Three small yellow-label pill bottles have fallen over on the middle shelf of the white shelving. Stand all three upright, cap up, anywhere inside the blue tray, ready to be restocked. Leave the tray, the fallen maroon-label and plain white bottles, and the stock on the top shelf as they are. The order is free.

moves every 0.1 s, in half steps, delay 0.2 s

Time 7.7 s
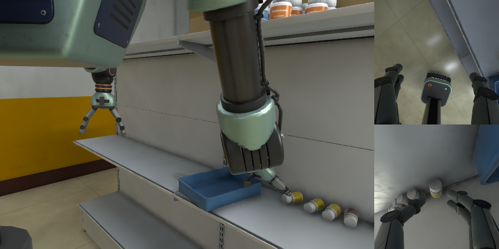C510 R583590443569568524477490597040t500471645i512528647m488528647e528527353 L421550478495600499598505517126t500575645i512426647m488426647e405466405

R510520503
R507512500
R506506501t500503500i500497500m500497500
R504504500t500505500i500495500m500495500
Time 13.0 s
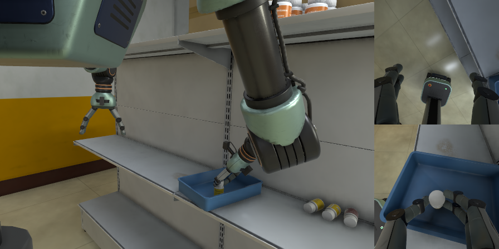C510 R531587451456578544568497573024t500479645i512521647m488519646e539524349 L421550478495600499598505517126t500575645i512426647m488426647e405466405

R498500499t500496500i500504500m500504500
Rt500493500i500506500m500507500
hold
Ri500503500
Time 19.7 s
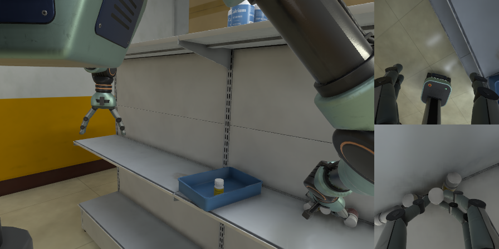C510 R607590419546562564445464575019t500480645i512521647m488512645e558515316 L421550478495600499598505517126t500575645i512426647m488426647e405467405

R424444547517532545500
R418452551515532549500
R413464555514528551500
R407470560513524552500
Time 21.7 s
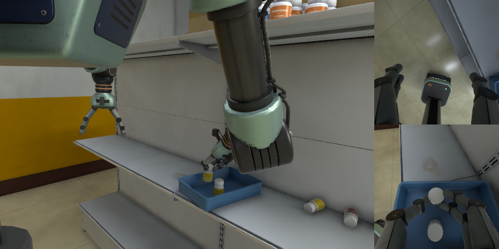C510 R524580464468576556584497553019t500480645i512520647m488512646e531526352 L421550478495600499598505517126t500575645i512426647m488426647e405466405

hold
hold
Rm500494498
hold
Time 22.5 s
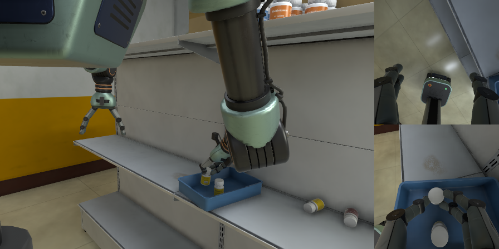C510 R523582464466576555585500552019t500480645i512520647m488512646e530526353 L421550478495600499598505517126t500575645i512426647m488426647e405466405

hold
hold
hold
R498502499498500496500
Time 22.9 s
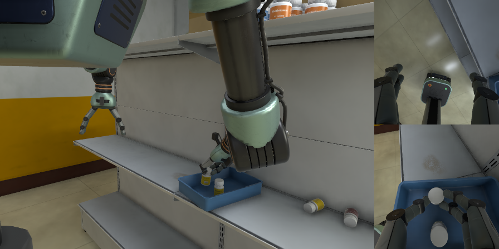C510 R523582464466576555585500552019t500480645i512520647m488512646e530526353 L421550478495600499598505517126t500575645i512426647m488426647e405466405

R498506499495500492500
R497508498494500491500
R497510498492500490500
R497512501492500490500
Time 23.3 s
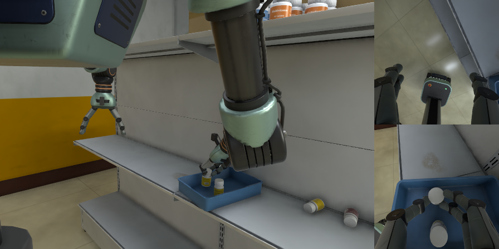C510 R523584464469579553585498552019t500480645i512520647m488512646e529526355 L421550478495600499598505517126t500575645i512426647m488426647e405466405

R497512501492500490500t500511496i500487496m500496499
R498508499495500492500t500504499i500496499m500499500
Rt500499500i500501500m500501500
Rt500498500i500502500m500502500
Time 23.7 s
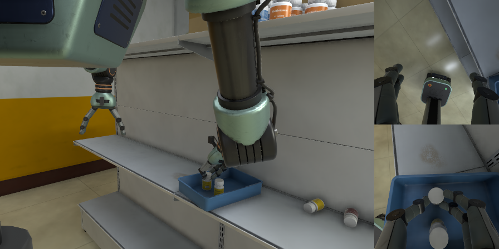C510 R523587464474583549585495553020t500479645i512521647m488512646e526525357 L421550478495600499598505517126t500575645i512426647m488426647e405466405

Rt500497500i500503500m500503500
Rt500496500i500504500m500504500
Rt500493500i500507500m500514500
Rt500495500i500504500
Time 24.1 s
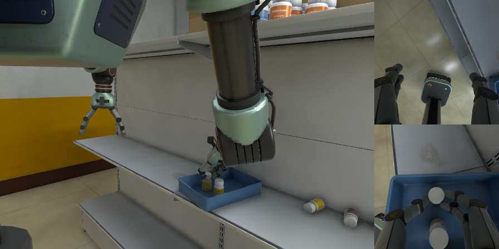C510 R523587464475584549585495553025t500477645i512524647m488515646e526526357 L421550478495600499598505517126t500575645i512426647m488426647e405466405

hold
hold
hold
hold
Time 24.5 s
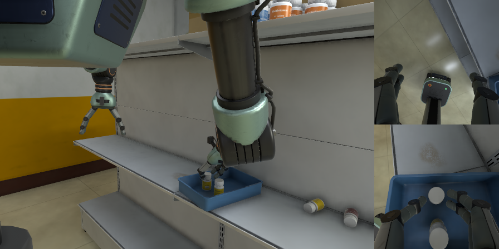C510 R523587464475584549585495553040t500471645i512528647m488528646e526526357 L421550478495600499598505517126t500575645i512426647m488426647e405466405

R502486492
R507474488499498497500
R519460481502494489500
R531454472503486480500
R549456462501476468500
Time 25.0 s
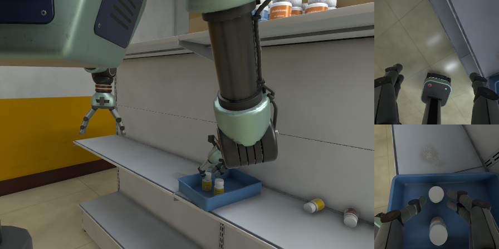C510 R524584463475584548584494553040t500471645i512528647m488528646e528526355 L421550478495600499598505517126t500575645i512426647m488426647e405466405

R559460457500470458500
R568468455497468451500
R570480454496468449500
R576488453492468448500
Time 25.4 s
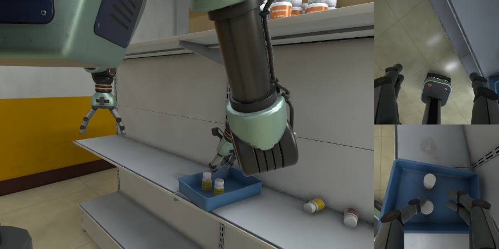C510 R533576456486587547572477565040t500471645i512528647m488528646e533526349 L421550478495600499598505517126t500575645i512426647m488426647e405466405

R580494450490468447500
R581500451487470448500
R582506449487472448500
R581510451487472448500
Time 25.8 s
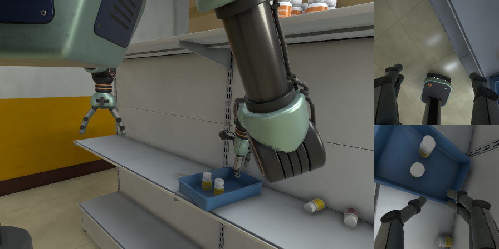C510 R552574445512590541539457582040t500471645i512528647m488528646e541526341 L421550478495600499598505517126t500575645i512426647m488426647e405467405

R580512450487470448500
R576512453487470448500
R572512455486470449500
R567516459484468450500
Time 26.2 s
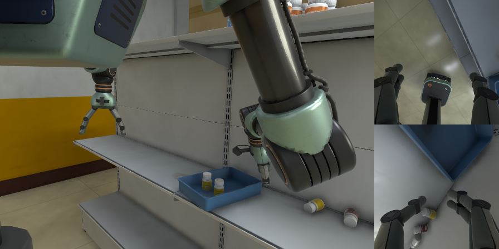C510 R568576436534586538508457590040t500471645i512528647m488528646e544525334 L421550478495600499598505517126t500575645i512426647m488426647e405467405

R564516464484466450500
R559518468483466455500
R554522472484468457500
R542526481487476468500
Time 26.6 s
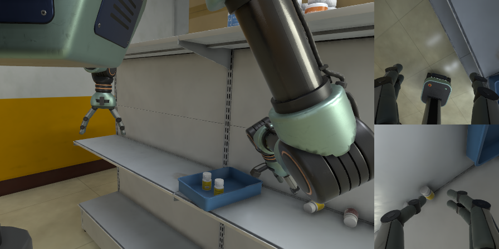C510 R583579428554574540473470592040t500471645i512528647m488528646e547524326 L421550478495600499598505517126t500575645i512426647m488426647e405467405

R530526490489486479500
R515516498495494490500
hold
hold
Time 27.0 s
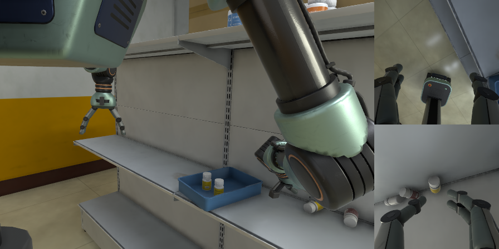C510 R594585425563564543451489587040t500471645i512528647m488528646e546524324 L421550478495600499598505517126t500575645i512426647m488426647e405467405

hold
hold
hold
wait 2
R498496499
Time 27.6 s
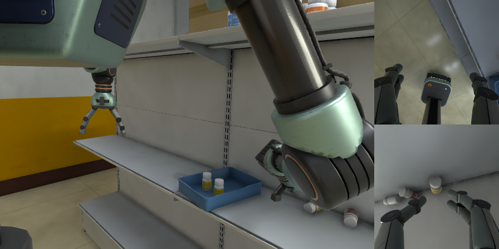C510 R594585425563564543451490587040t500471645i512528647m488528646e546524324 L421550478495600499598505517126t500575645i512426647m488426647e405467405

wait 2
R502508501
R502518504
R506528506
R509530508
R512532507
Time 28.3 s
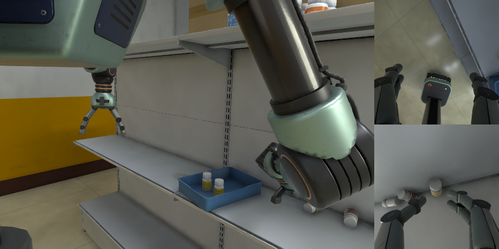C510 R594588426563564543451490587040t500471645i512528647m488528646e545525325 L421550478495600499598505517126t500575645i512426647m488426647e405467405

R512528507
R512520507
R510514506
R507508504
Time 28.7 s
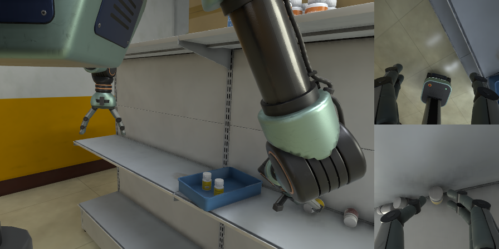C510 R597595428563564543451490587040t500471645i512528647m488528646e543526330 L421550478495600499598505517126t500575645i512426647m488426647e405467405

R503506502t500504500i500495500m500497501
R502502501t500505500i500494500m500496501
R502500501t500505500i500494499m500496500
Rt500505500i500494500m500495500
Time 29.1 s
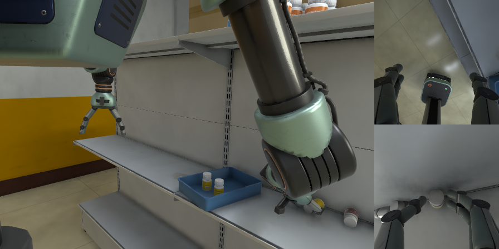C510 R599597429563564543451490587036t500473645i512526647m488527647e542526333 L421550478495600499598505517126t500575645i512426647m488426647e405467405

R500498500t500505500i500494500m500494500
Rt500502500i500498500
Rt500499500i500500499m500495500
Rm500494500
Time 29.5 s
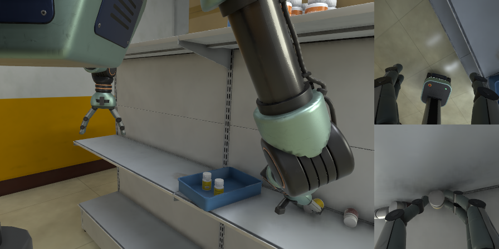C510 R599598429563564543451490587026t500478646i512521647m488521647e542526334 L421550478495600499598505517126t500575645i512426647m488426647e405467405

Rt500505499i500496499m500498499
Rt500512497i500491498m500495498
Rt500517494i500488497m500491496
Ri500488496m500490496
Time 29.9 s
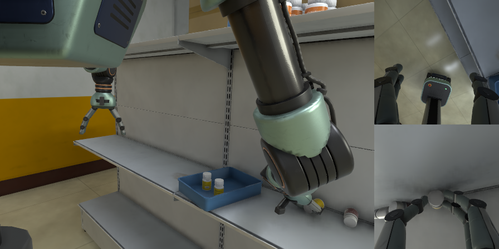C510 R599598429563564543451490587025t500477646i512521646m488518647e542526334 L421550478495600499598505517126t500575645i512426647m488426647e405467405

R495486497502500501500i500487496m500489496
R490472497505502503500t500515495
R482458503512512512500i500486496
R472446511518522520500t500515494
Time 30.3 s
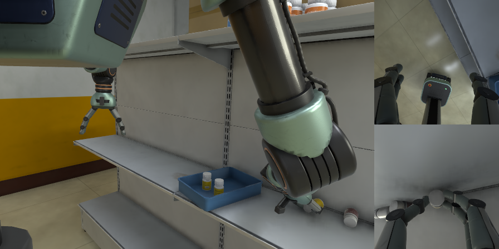C510 R598596429563564544452488587023t500479645i512521647m488518646e543526332 L421550478495600499598505517126t500575645i512426647m488426647e405467405

R466446521524528529500i500485495m500489496
R463452526528532536500t500516494
R460458532530534539500
R460464534530532539500
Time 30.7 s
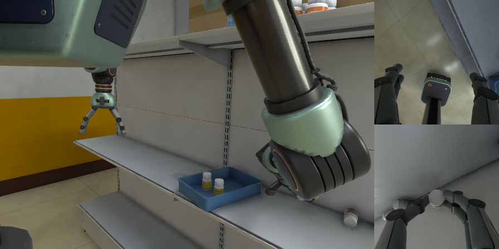C510 R592586433558569543473466590023t500480645i512521647m488518646e545525331 L421550478495600499598505517126t500575645i512426647m488426647e405467405

R458466535527532540500
R454464537526532542500
R452466541526530542500
R448466543527530544500
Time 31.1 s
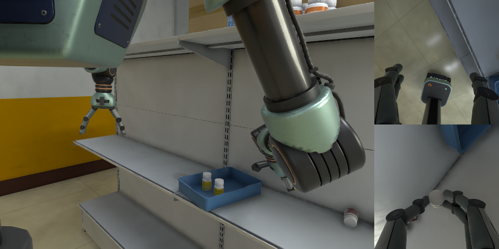C510 R584580439549575545503447585023t500480645i512521647m488518646e545524334 L421550478495600499598505517126t500575645i512426647m488426647e405467405

R446468542525530543500
R445468544525528543500
R446474542524528545500
R446478542524530545500
